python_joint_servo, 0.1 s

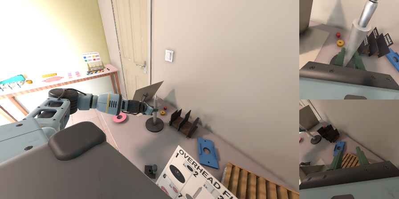R joints 33 54 -4 123 -110 67 -1, 492 -294 323, 68 48 -56, 58 -82 0, 42. L joints 85 66 -97 102 -156 24 65, 585 345 177, 81 -22 -54, -26 -97 0, 25. Torso joints 500. Base. Head 36 35. Camera 109 52 654, 66 48 -58, 58 -81 0
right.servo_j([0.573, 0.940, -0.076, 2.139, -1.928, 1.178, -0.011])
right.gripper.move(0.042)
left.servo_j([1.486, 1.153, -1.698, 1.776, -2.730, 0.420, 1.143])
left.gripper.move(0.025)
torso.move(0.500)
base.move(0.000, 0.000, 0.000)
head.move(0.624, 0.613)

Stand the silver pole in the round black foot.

right.servo_j([0.573, 0.939, -0.076, 2.139, -1.929, 1.177, -0.012])
left.servo_j([1.421, 1.150, -1.632, 1.767, -2.725, 0.421, 1.112])
left.gripper.move(0.000)
